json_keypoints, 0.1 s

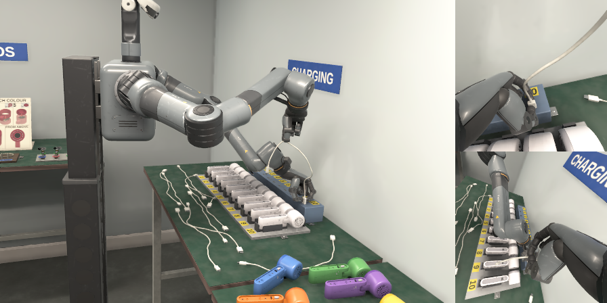R 554 -186 313, -10 0 -100, 38 93 -4, 0, tips 17 38 108, 24 50 109, 6 45 63, -14 43 56. L 668 -110 69, 14 -38 -92, -93 -36 1, 1, tips 18 -33 107, 25 -55 109, 6 -45 64, -14 -43 56. Base. Camera 124 -1480 627, 17 95 -25, 98 -17 5
{"right": {"points": [565.7, -186.3, 432.3, 550.0, -195.4, 313.3, 557.6, -176.9, 312.6], "thumb": [17.3, 38.2, 107.8], "index": [24.2, 49.9, 109.3], "middle": [5.6, 45.2, 63.2], "ring": [-13.5, 42.6, 56.3]}, "left": {"points": [651.6, -64.3, 178.7, 658.2, -113.5, 68.9, 677.7, -105.9, 68.7], "thumb": [18.1, -32.7, 107.2], "index": [24.7, -55.3, 109.0], "middle": [5.6, -44.9, 63.7], "ring": [-13.6, -42.7, 56.3]}, "base": [0.0, 0.0, 0.000]}

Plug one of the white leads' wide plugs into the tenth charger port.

{"right": {"points": [566.0, -186.1, 430.7, 550.4, -195.2, 311.6, 557.8, -176.6, 310.9], "thumb": [20.0, 54.1, 98.6], "index": [23.2, 34.9, 97.2], "middle": [5.6, 45.2, 63.1], "ring": [-13.4, 42.2, 56.3]}, "left": {"points": [641.4, -46.5, 198.1, 645.3, -96.7, 88.4, 669.8, -87.3, 88.2], "thumb": [18.0, -27.1, 107.7], "index": [25.2, -62.2, 108.9], "middle": [5.6, -44.4, 65.7], "ring": [-13.5, -42.2, 58.2]}, "base": [-0.1, 0.0, 0.000]}
